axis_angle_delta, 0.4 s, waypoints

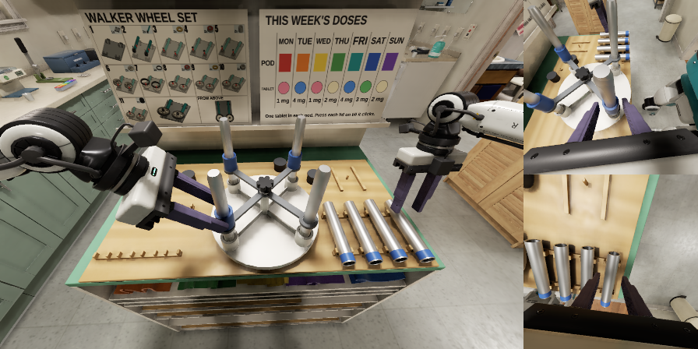R 437 -416 78, -26 0 -97, 0 -100 0, 50. L 376 73 171, 11 -61 -78, -98 -18 0, 53. Base. Head -3 44. Camera 152 -4 493, 72 -3 -69, -5 -100 0

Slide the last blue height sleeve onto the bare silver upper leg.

right position: 0.0 0.0 0.0
left position: 3.0 5.7 1.2; rotation: 0.54 0.27 0.79 2.5
base: 0.0 0.0 0.0
head: -0.1 -0.2
